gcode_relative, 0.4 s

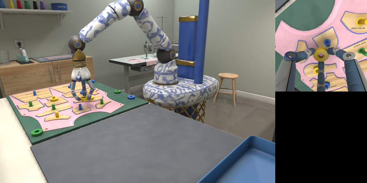R 554 -90 78, -1 -1 -100, 50 -87 0, 36, tips 0 -27 146, 23 13 147, -22 13 146. Base. Camera 910 747 386, -61 -73 -32, -76 65 -3

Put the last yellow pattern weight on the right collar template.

G91 G1 X89.5 Y9.5 Z-0.2 A0.0 B0.0 C0.0 S21.3
